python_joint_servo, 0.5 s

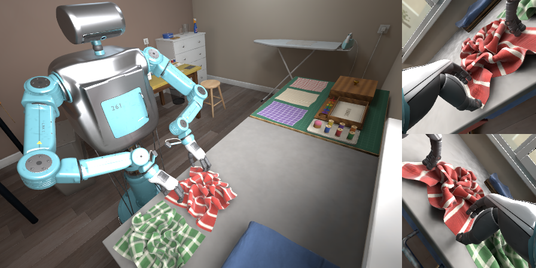R joints 68 33 -99 103 20 -59 79, 477 -90 798, 1 0 -100, 97 25 2, 55, tips 15 12 124, 21 82 125, 4 82 125. L joints 48 30 -77 106 9 -79 79, 462 98 797, 2 0 -100, -100 -4 -2, 55, tips 15 -12 124, 21 -82 125, 4 -82 125. Torso joints 322. Base. Camera 922 -370 1461, -55 60 -58, 77 63 -7
right.servo_j([1.183, 0.577, -1.733, 1.802, 0.357, -1.038, 1.376])
right.gripper.move(0.055)
right.move_thumb(0.015, 0.012, 0.124)
right.move_index(0.021, 0.082, 0.125)
right.move_middle(0.004, 0.082, 0.125)
left.servo_j([0.832, 0.517, -1.344, 1.847, 0.161, -1.383, 1.370])
left.gripper.move(0.055)
left.move_thumb(0.015, -0.012, 0.124)
left.move_index(0.021, -0.082, 0.125)
left.move_middle(0.004, -0.082, 0.125)
torso.move(0.322)
base.move(0.000, 0.000, 0.000)

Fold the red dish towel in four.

right.servo_j([1.177, 0.572, -1.733, 1.790, 0.350, -1.031, 1.377])
right.gripper.move(0.056)
right.move_middle(0.004, 0.083, 0.125)
left.servo_j([0.828, 0.515, -1.346, 1.838, 0.156, -1.375, 1.372])
left.gripper.move(0.057)
left.move_thumb(0.015, -0.011, 0.124)
